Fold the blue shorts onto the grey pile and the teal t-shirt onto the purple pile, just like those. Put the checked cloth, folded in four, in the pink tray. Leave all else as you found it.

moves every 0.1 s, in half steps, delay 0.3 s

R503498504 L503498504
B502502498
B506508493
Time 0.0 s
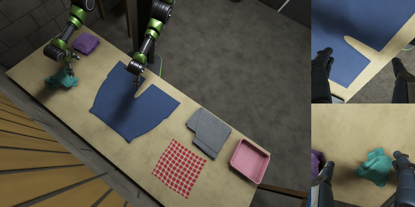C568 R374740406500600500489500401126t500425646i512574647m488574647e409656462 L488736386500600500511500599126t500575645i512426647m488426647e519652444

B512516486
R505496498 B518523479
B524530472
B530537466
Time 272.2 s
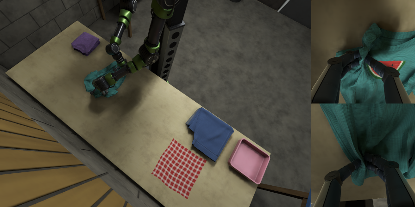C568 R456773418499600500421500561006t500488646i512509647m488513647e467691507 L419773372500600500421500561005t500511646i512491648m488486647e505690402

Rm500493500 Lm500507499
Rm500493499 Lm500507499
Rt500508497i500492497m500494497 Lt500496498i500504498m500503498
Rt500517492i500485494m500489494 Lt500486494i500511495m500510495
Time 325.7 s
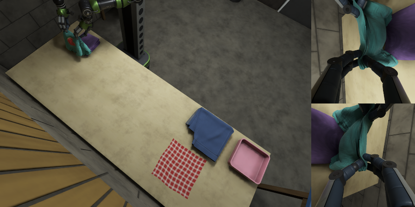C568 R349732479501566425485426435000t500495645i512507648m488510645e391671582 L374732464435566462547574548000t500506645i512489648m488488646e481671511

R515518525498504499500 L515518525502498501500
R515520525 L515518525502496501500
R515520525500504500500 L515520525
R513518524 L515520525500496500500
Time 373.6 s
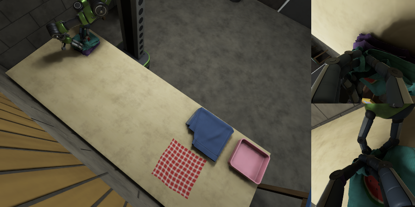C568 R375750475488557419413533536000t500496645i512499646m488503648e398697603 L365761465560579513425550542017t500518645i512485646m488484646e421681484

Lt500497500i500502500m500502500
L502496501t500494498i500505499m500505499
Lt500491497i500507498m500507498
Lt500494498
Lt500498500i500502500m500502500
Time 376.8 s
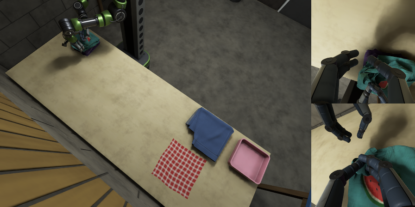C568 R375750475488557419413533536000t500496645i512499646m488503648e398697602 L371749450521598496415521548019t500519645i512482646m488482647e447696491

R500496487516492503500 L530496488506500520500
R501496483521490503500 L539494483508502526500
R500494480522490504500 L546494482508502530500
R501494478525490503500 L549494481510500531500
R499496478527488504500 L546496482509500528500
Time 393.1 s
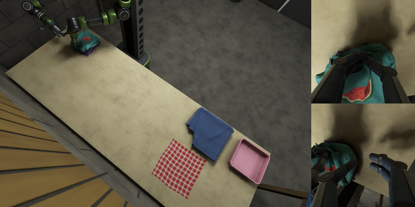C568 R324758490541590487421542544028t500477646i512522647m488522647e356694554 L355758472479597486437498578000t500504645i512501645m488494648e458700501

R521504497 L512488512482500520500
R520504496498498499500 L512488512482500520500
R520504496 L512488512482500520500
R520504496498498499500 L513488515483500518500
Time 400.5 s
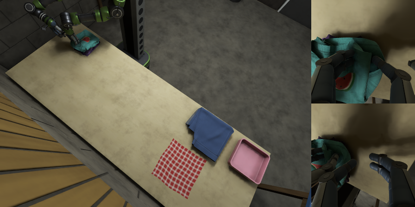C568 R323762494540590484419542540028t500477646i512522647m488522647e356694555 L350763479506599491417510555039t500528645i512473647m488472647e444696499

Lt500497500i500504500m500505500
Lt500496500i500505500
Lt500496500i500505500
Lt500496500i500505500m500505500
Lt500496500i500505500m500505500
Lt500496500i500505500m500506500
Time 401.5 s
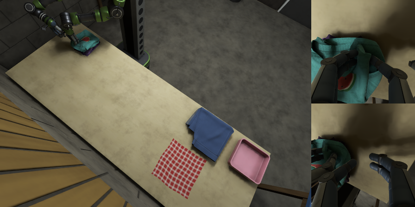C568 R323762494540590484419542540028t500477646i512522647m488522647e356694555 L350763479506599491417510555022t500520645i512482647m488480647e444696499

Lt500494500i500506500m500507499
Lt500494499i500506499m500507499
Lt500494500i500506500m500507500
Lt500494500i500506500
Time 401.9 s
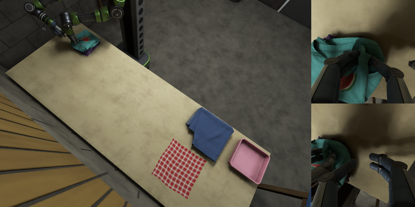C568 R323762494540590484419542540028t500477646i512522647m488522647e356694555 L350763479506599491417510555012t500515646i512487647m488485647e444696499

Lt500494500i500506500m500507499
Lt500494499i500507499m500503498
Lt500493499i500508498
Lt500493497i500507497m500507497
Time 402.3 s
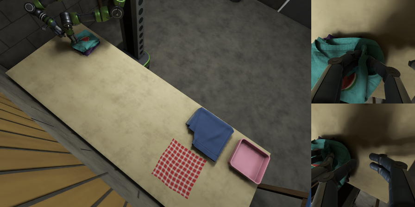C568 R323762494540590484419542540028t500477646i512522647m488522647e356694555 L350762479506599491417510555003t500510646i512491648m488488648e444696499

Lt500485492i500514493m500515494
Lt500477486i500521489m500522491
L502500501t500475485i500523488m500523490
hold
hold
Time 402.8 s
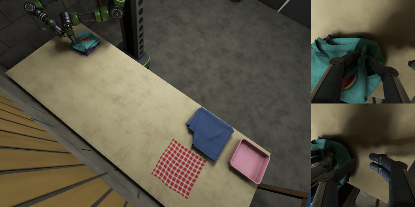C568 R323762494540590484419542540028t500477646i512522647m488522647e356694555 L350762479506599491417510555000t500508646i512492648m488490647e444696499

hold
L499500502
hold
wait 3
L501500503
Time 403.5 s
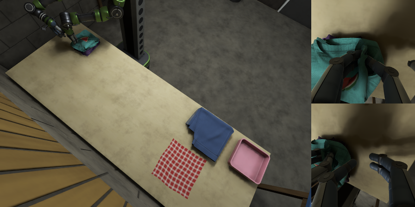C568 R323762494540590484419542540028t500477646i512522647m488522647e356694555 L350762480506599491417510555000t500508646i512492648m488491647e444696499

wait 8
L502498501498502504500
L504494502496504509500
L505490503493508514500
L507486503492510521500
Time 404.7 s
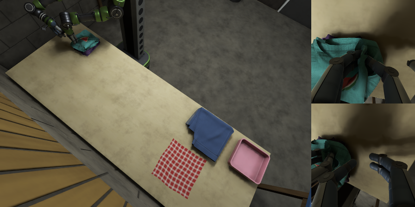C568 R323762494540590484419542540028t500477646i512522647m488522647e356694555 L350762480506599490417510555000t500508646i512492648m488491647e444696499

L509486504490510522500
L511484505489510524500
L510486507487510523500
L510486507487510523500
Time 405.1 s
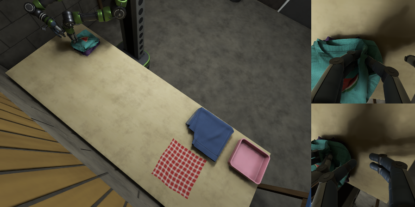C568 R323762494540590484419543540028t500477646i512522647m488522647e356694555 L350760480495599486419504559000t500508646i512492648m488491647e451698501

L512488508485510522500
L512488508485510522500
L510488507487508518500
L506490505491506515500
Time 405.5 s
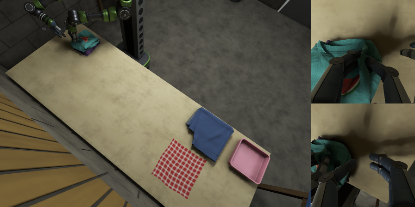C568 R323762494540590484419543540028t500477646i512522647m488522647e356694555 L351758481480596479423498564000t500508646i512492648m488491647e459700504

hold
L504498502
hold
hold
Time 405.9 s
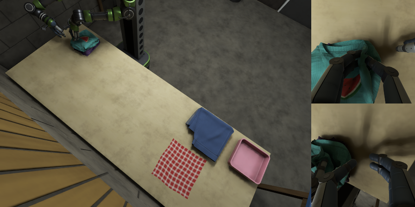C568 R323762494540590484419542540028t500477646i512522647m488522647e356694555 L352756482471592474426495567000t500508646i512492648m488491647e465701506

R504498500 L505498503496502503500
R508498497 L506496505492502507500
R513498495 L512494508488504512500
R516498494 L513492510484504515500
R516498494 L515492511482504516500
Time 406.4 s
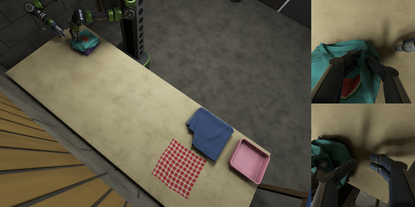C568 R323762494540590484419542540028t500477646i512522647m488522647e356694555 L352756482469591472427495568000t500508646i512492648m488492647e467701506

R517498492 L515490511481504517500
R518500491501498498500 L515492511481504517500
R523500489 L515492511481504517500
R527500486 L512492512481504517500
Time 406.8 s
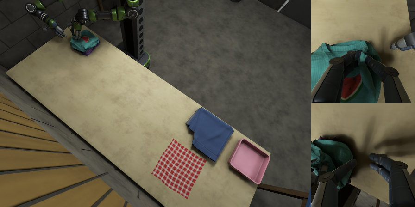C568 R326762492540591484419542540028t500477646i512522647m488522647e358694556 L354755484460584464429496570000t500508646i512492648m488492647e474701508

R531500486503500499500 L514494513481504517500
R534500485 L514496513479502517500
R534500485 L514496513480502515500
R528500487 L513496510482502514500
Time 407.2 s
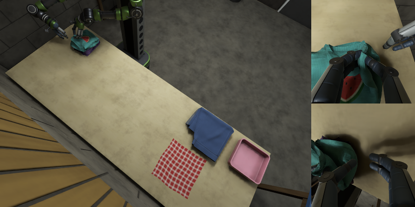C568 R330762490541590486419543540028t500477646i512522647m488522647e359695555 L356753485451575456431497572000t500508645i512492648m488492647e481701509

R520500490500500500500 L509496509488502512500
R514500493
L503498504
hold
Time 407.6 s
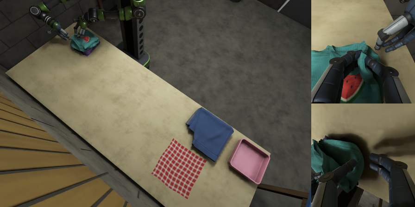C568 R335762488541590486419543540028t500477646i512522647m488522647e362696555 L358753487444565449432499573000t500507645i512492648m488492647e486701509

hold
R504502502
R506506501
R509512500499500497500
R510518498
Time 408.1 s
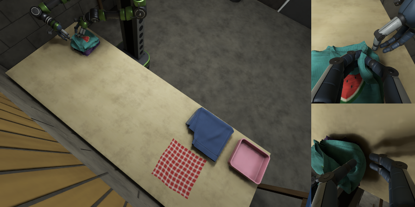C568 R336763487541590487419543540028t500477646i512522647m488522647e362696555 L358753487443564448432499573000t500507645i512492648m488492647e486701509

R510520498497500496500
R510520498
R508516497499500497500
R507512499499500497500
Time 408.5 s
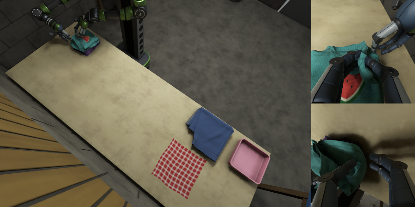C568 R337766487542590486420544540028t500477646i512522647m488522647e362695554 L358753487443564448432499573000t500507645i512492648m488492647e486701509

R506510501
R504504500
hold
Rt500499500
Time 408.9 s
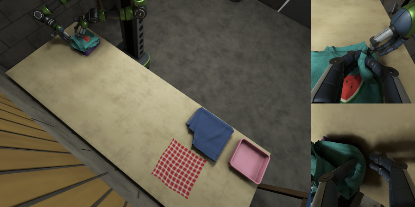C568 R338768486544589485420546539027t500478645i512522647m488522647e361695554 L358753487443564448432499573000t500507645i512492648m488492647e486701509

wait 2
Rt500504500i500495500m500495500
hold
R503500499t500504500i500495500m500495500
Rt500504500i500495500m500495500
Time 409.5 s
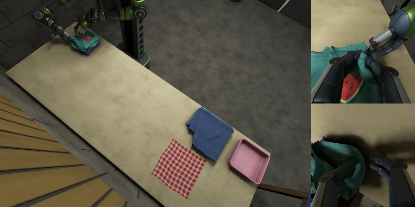C568 R338768486544589485420546539026t500478645i512521647m488521647e361695554 L358753487443564448432499573000t500507645i512492648m488492647e486701509

Rt500504500i500495500m500495500
R502498501t500504500i500495500m500495500
Rt500504500i500495500m500495500
Rt500504500i500495500m500495500
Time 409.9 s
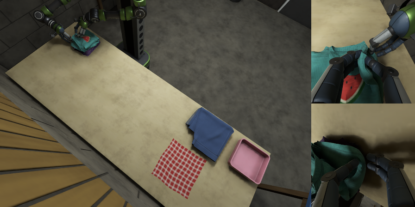C568 R338769486544589485420546539014t500483645i512515647m488515647e361695553 L358752487443564448432499573000t500507645i512492648m488492647e486701509

Rt500504500i500495500m500495500
Rt500505500i500495500m500495500
Rt500505500i500495500m500495500
Rt500505500i500495500m500494500
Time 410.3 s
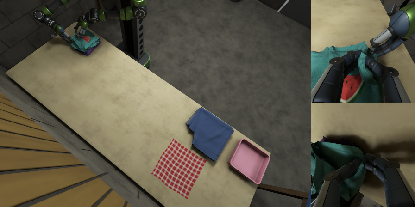C568 R338768486544589485420546539004t500488645i512509647m488509647e361695553 L358753487443564448432499573000t500507645i512492648m488492647e486701509

Rt500505500i500494500m500494500
Rt500505500
hold
Rt500511495i500491496m500490496
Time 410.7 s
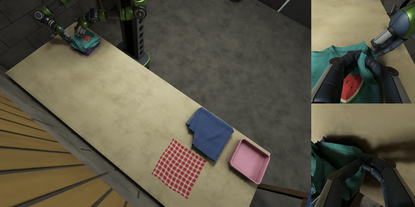C568 R338768486544589485420546539000t500491646i512504647m488505648e361695553 L358753487443564448432499573000t500507645i512492648m488492647e486701509

Rt500520489i500484492m500483491
Rt500527483i500478487m500477487
Rt500525485i500481489
R504500502t500523486
R504498500
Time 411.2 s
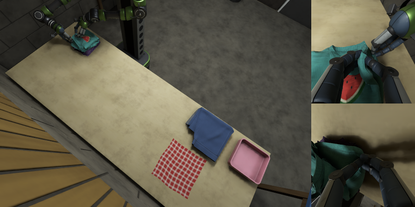C568 R338768486544589485420546539000t500494646i512501647m488503648e361695553 L358753487443564448432499573000t500507645i512492648m488492647e486701509

hold
R503498499
R503498499
R505498498
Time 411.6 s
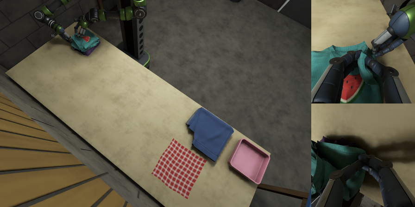C568 R339769486544589485420546539000t500497644i512499646m488502647e361695554 L358753487443564448432499573000t500507645i512492648m488492647e486701509

hold
hold
hold
hold
hold
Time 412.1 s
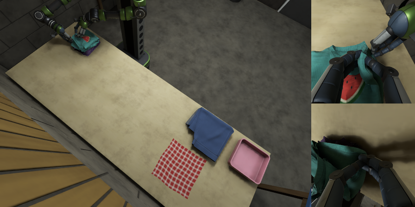C568 R339768486544589485420546539000t500497644i512499646m488502647e361695554 L358753487443564448432499573000t500507645i512492648m488492647e486701509

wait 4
R502496501502500501500t500519489i500486492m500482490
R501494503504500502500t500505495i500499497m500495495
R498490504508502502500t500488500i500512500m500510498
R497486505510502502500t500481501i500516500m500519500
R497484505512504503500t500481503m500518501
R497484505513504501500t500489501i500515501m500513501
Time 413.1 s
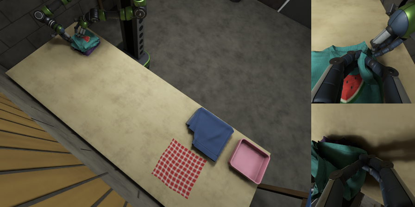C568 R339768486543589487420545540000t500495643i512502645m488503645e362695554 L358753487443564448432499573000t500507645i512492648m488492647e486701509

R500486504514506502500
R500486504517506501500t500499500i500506501
R502486505519506502500
R501484507521506503500
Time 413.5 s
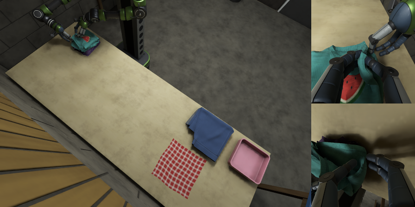C568 R338766487542590492421541545025t500477645i512518646m488521646e362695554 L358753487443564448432499573000t500507645i512492648m488492647e486701509

R501484507521506503500
R501486507521506503500
R502488505516506503500
R501490503513504501500
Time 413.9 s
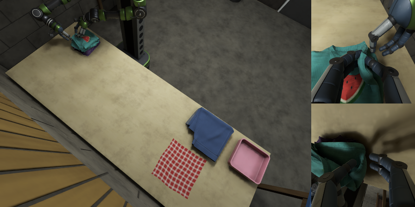C568 R338763488540591503422533553028t500477645i512522647m488522647e363695553 L358753487443564448432499573000t500507645i512492648m488492647e486701509

hold
hold
hold
R501500503496502498500t500496500i500505500m500504500 L504500502
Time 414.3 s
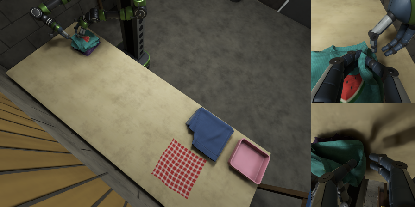C568 R338761489540591509423528558028t500477645i512522647m488522647e363695553 L358753487443564448432499573000t500507645i512492648m488492647e486701509

R503502504489502495500t500495500m500505500 L504500502498500499500
R503504504482500491500 L505498504497498501500
R505506504476500489500 L505498504
R505508503473500487500 L506498505
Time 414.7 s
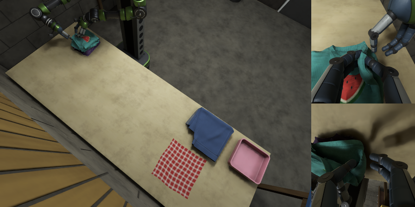C568 R338761489541591507424530558034t500474645i512525647m488525647e363695553 L358753487443564448432499573000t500507645i512492648m488492647e486701509

R505510504471500486500 L506498505497500501500
R505510504471500486500 L506496505
R505510504471500486500 L506498505497500501500
R505510503473502487500 L506498505
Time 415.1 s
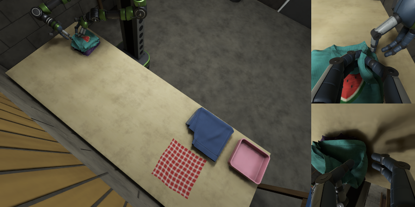C568 R339763489547588493427544552038t500472645i512527647m488527647e362696555 L359752488443563447431499573000t500507645i512492648m488492647e487701509

R506512501476502489500 L505498504497498501500
R509516500482502491500
R510518498487502494500
R511516496491504496500
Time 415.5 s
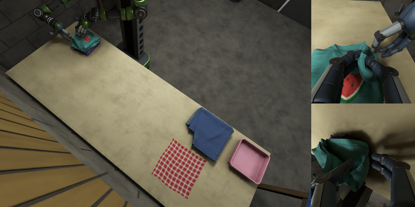C568 R340765489554581479431557544038t500472645i512527647m488527647e361696556 L359752489443562446431500572000t500507645i512492648m488492647e488700509

R508512497
R505506498496502498500
hold
hold
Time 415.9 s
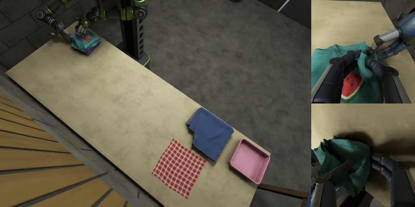C568 R341768488556578472434563541038t500472645i512527647m488527647e360695556 L359752489444562445431500572000t500507645i512492648m488492647e488700508

hold
R505500498t500501500i500498500m500498500
R508500497500498500500t500505500i500495500m500495500
R511500494501498498500
R511498494t500504499i500496499m500497499
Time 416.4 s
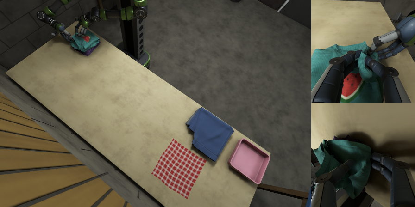C568 R341768488557577472434563541038t500472645i512527647m488527647e359695556 L359752489444562445431500572000t500507645i512492648m488492647e488700508

R513500495t500513496i500489497m500490497
R512500497t500519493i500485495m500485495
R510500498t500514495i500489497m500489497
R506502501503500499500t500508498i500496499m500496499
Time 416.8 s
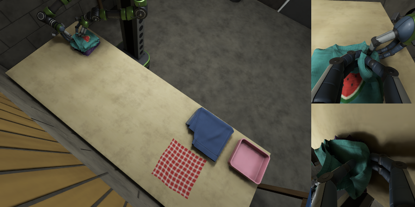C568 R343768487558577472435564541025t500478644i512520646m488521646e360695555 L359752489444562445431500572000t500507645i512492648m488492647e488700508

Rt500503501i500502502m500502502 L502500501
Rt500501501i500504502m500504502
Rt500500501i500504502m500504502
R504506502t500500501
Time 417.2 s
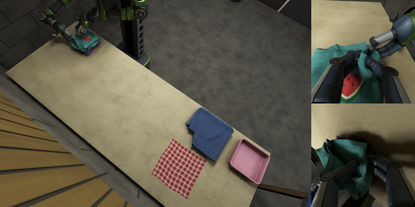C568 R344767486558576473435564541010t500484643i512510643m488512643e360695555 L360752489443562445431500572000t500507645i512492648m488492647e488700508

Rt500500501i500502501m500502501
Rt500499501i500502501m500502501
Ri500502501
R506502501505496504500t500505499i500497499m500497499
R507500499512494508500t500514495i500490496m500490496
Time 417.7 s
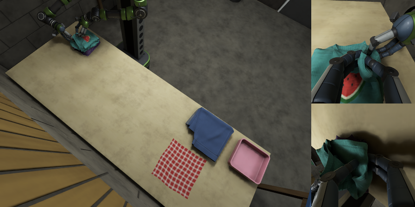C568 R343768486558576473435564541016t500482644i512515646m488516646e360695555 L359752489444562445431500572000t500507645i512492648m488492647e488700508

R508496497518492509500t500521490i500484493m500484493 L502498501
R508496497522492510500t500520491m500486495
R505496498524490511500t500518492i500491497
R505496498524490511500
R504494497521492512500m500492497
